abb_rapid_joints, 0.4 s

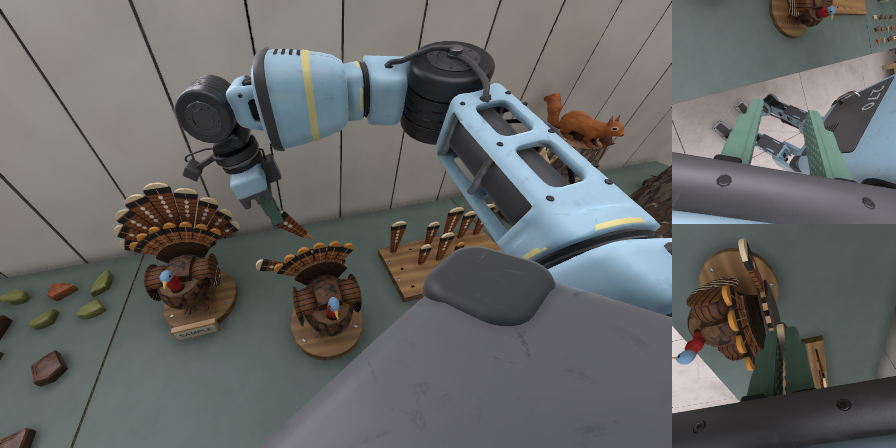R joints 129 30 -105 88 104 -100 -11, 510 -209 268, -12 -24 -96, 91 -41 0, 5. L joints 79 73 -21 123 -48 90 13, 328 257 410, 0 -70 -71, -72 -49 48, 37. Torso joints 459. Base. Head -40 42. Camera 145 -54 583, 57 -48 -66, -64 -77 0
T_ROB_R: MoveAbsJ [128.7,29.9,-105.4,87.8,103.8,-100.5,-10.8], vmax, fine, tool0;
T_ROB_R: g_MoveTo 4.7;
T_ROB_L: MoveAbsJ [78.8,73.1,-20.6,123.0,-47.5,90.2,12.8], vmax, fine, tool0;
T_ROB_L: g_MoveTo 37.5;
Set_torso [458.9];
Set_base [0.0,0.0,0.0];
Set_head [-40.0,41.5];

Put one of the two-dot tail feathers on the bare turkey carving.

T_ROB_R: MoveAbsJ [124.6,16.0,-106.2,78.0,103.7,-104.4,-7.0], vmax, fine, tool0;
T_ROB_R: g_MoveTo 0.0;
T_ROB_L: MoveAbsJ [78.7,73.1,-20.6,123.1,-47.5,90.1,12.9], vmax, fine, tool0;
Set_base [0.0,0.1,0.0];
